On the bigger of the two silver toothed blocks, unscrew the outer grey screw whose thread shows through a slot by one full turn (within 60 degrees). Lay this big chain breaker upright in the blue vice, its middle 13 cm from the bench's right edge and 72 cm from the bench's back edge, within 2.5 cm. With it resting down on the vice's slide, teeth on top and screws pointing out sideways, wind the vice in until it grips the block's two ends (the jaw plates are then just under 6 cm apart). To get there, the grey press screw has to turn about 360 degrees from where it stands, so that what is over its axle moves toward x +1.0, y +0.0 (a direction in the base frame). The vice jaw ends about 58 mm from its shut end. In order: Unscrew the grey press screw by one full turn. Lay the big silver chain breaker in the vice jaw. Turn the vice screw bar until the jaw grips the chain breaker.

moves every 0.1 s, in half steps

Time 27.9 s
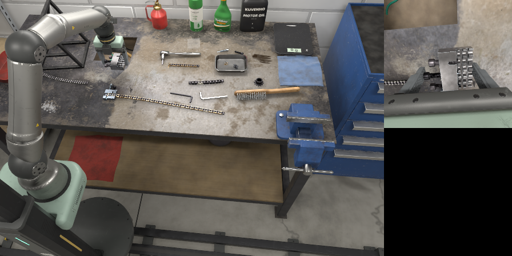C555 R410726495500600500599500490089e380637417

R565430454
R563434456500502500500
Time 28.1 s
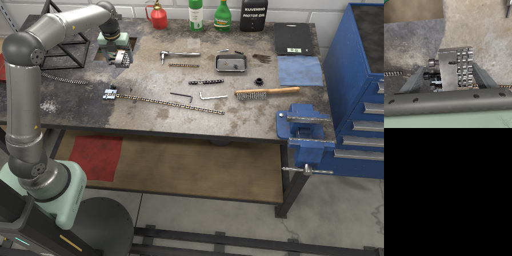C555 R418718490499600500599501489089e381635412

R538460472
R513484491
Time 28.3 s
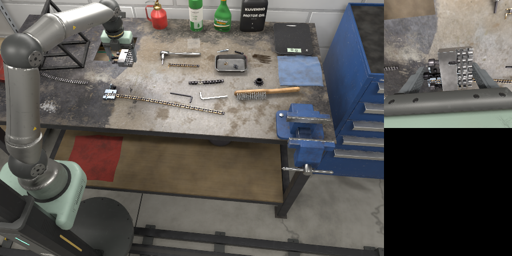C555 R421715488499600500599501489089e381634410

hold
hold
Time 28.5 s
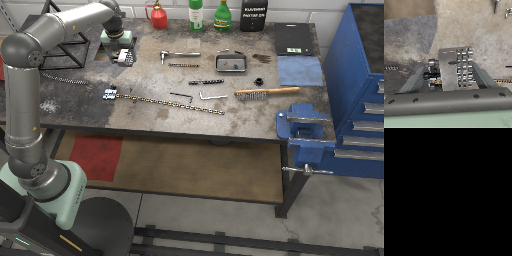C555 R421715488499600500599501489089e381634410

hold
R500498502500500498500 B500495500
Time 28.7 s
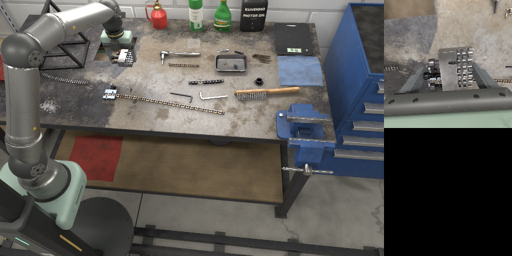C555 R421715488500600500599500489089e381634410

B500485500
R502496499 B500474500
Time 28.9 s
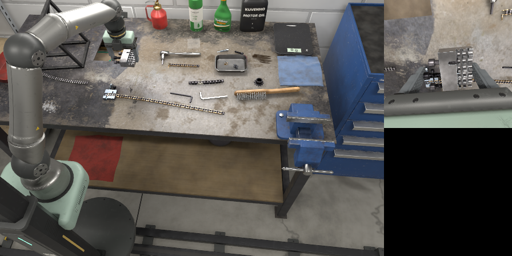C555 R425715488500600500599500489089e384634410

B500464500
B500455500
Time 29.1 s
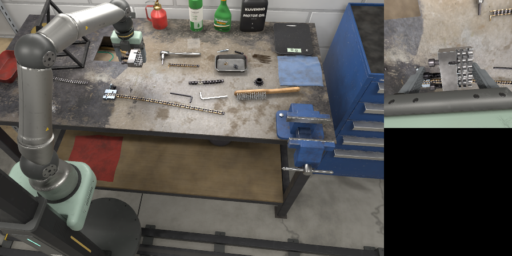C555 R433715486500600500599500489089e391634409

B500448500
B500442499
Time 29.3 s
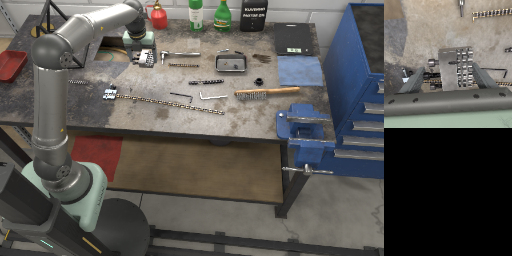C555 R442715486500600500599500489089e402634407

B499438499
B499435500
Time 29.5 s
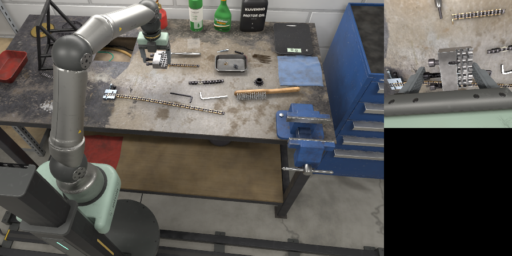C555 R456715484500600500599500489089e416634406

B500434500
B500435500
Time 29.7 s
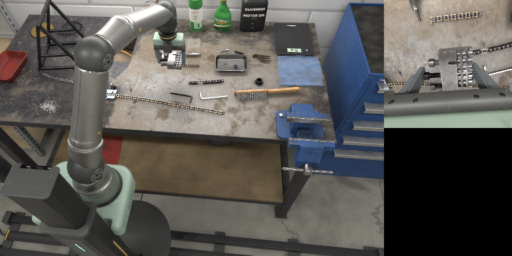C555 R474715482500600500599500489089e431634404

B500438500
B500442500
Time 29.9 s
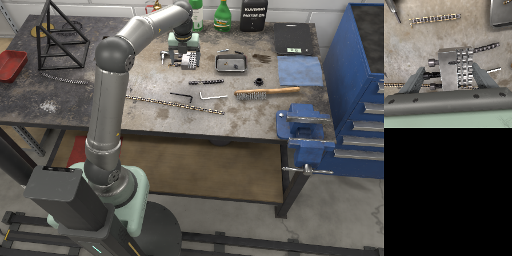C555 R488715480500600500599500489089e445634403

B500448500
B500455500
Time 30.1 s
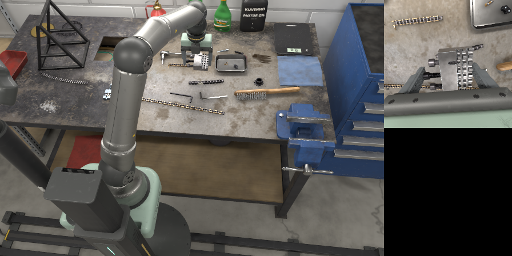C555 R499715479500600500599500489089e457634401

B500463500
B500473499
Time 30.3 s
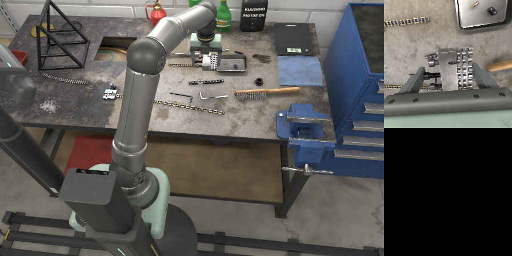C555 R507715478500600500599500489089e465634400

B500483500
hold
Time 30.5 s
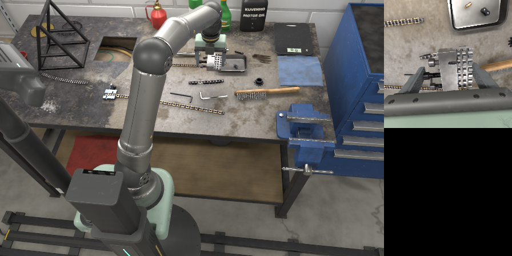C555 R510715478500600500599500489089e469634400

hold
hold
